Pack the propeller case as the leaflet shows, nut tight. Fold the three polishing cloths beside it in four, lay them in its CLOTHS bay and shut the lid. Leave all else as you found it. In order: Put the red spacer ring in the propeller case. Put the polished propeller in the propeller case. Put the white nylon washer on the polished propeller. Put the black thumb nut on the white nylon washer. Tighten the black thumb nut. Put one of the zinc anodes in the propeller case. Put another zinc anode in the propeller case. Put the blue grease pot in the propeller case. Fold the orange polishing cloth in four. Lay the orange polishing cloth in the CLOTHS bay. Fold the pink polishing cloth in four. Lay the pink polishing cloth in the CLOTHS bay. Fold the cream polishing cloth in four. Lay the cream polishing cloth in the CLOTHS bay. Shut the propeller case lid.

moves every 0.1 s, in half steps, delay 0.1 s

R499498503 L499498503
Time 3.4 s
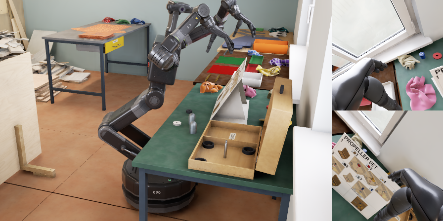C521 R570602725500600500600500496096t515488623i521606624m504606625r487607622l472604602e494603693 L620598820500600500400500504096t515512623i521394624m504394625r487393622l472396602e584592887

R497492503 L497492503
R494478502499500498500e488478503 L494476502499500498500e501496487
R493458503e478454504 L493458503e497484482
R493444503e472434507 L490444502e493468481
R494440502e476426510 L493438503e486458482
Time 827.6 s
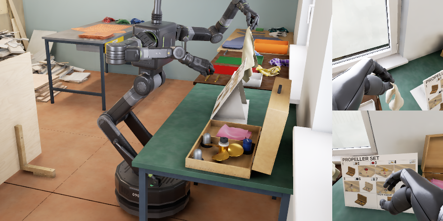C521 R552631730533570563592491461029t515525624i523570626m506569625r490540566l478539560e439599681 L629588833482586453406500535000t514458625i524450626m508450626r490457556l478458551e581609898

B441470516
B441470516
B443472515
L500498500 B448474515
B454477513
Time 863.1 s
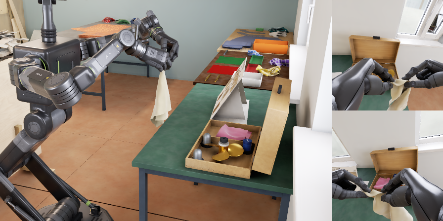C521 R500595619528566570593500464000t515536626i525550626m505552627r490543556l478541551e417598539 L503594635489571430401500516000t514457625i524450625m508450626r490457556l478458551e465588744

R495490510491486504500 L500500511494516500500
R497492508493490503500 L499500509496514500500
R497494508494492502500 L500498506498510501500
L500498504
L498498501500502500500
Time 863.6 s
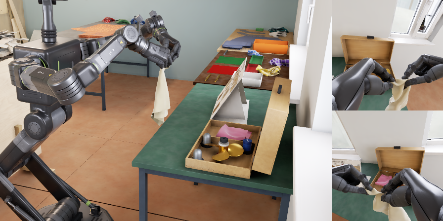C521 R499594622519571568596500473000t515536626i525550626m505552626r490543556l478541551e419596541 L503594637481568430404500527000t514457625i524450625m508450626r490457556l478458551e464591747

hold
hold
hold
hold
hold
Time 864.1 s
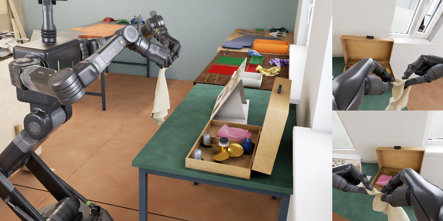C521 R499594622519571568596500473000t515536626i525550626m505552626r490543556l478541551e419596541 L503594637480568430404500527000t514457625i524450625m508450626r490457556l478458551e464591747

R497498499 L497498499
R497498497 L497498497
hold
hold
hold
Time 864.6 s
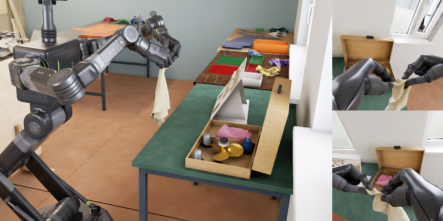C521 R499594621519571568596500473000t515536626i525550626m505552626r490543556l478541551e419596541 L503594637480568430404500527000t514457625i524450626m508450626r490457556l478458551e464591747

L496498501
hold
hold
hold
R497496497t501521494i497491497m500491496
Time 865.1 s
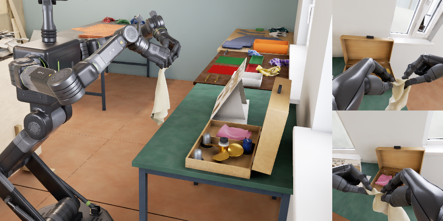C521 R499594621519571568596500473000t515536626i525550626m505552626r490543556l478541551e419596541 L503594637480568430404500527000t514457625i524450626m508450626r490457556l478458551e464591747

R497496493t501518494i498493497m500492496
R496496489t501516496i498494498m500493497
R495498487t500514496m500494497r500500501l500500501
R493498488t500514496r500499501
R493498488t500513496i498495498r500499502l501499502
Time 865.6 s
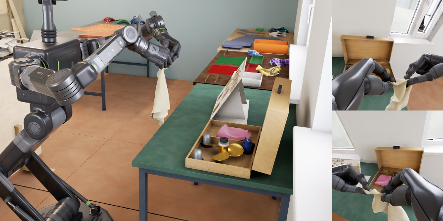C521 R498594619519571568596500473000t515536627i525550626m506552627r490543556l478541551e418596540 L503594637480568430404500527000t514457625i524450626m508450626r490457556l478458551e464591747

R494498490m500495497r500499502l501499502
R495498487t500512497i499496499r500499503l501499503
R495496487
R494496485t500512497m499496498r500499502
R492498486l500500501
